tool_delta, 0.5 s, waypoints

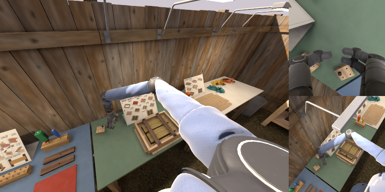R -314 838 616, 1 100 -1, -33 -1 -94, 24, tips 0 -24 159, 15 23 160, -15 22 160. Base. Camera 931, 0 60 80, 100 0 0

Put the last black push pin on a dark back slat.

R358518517501498515501t500500500i500500500m500500500 B500500500
